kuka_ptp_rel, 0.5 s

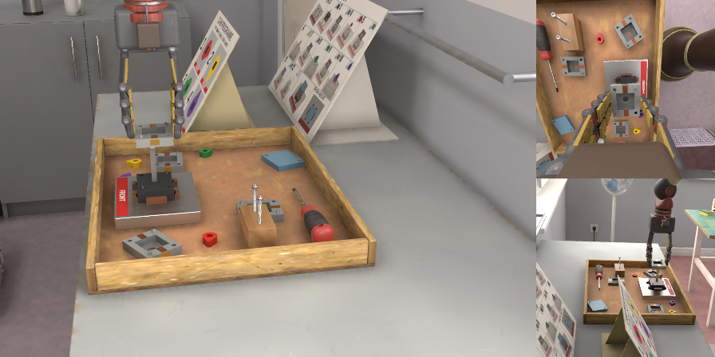R joints -22 21 34 100 1 24 104, 495 192 145, 0 0 -100, -99 -14 0, 55. Torso joints 352. Base. Camera 616 -842 494, 5 92 -40, 100 -5 0

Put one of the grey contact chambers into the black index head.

PTP_REL {A1 0.08, A2 0.30, A3 -0.99, A4 1.25, A5 0.02, A6 -0.58, A7 -0.10}
GRIP(46.3)
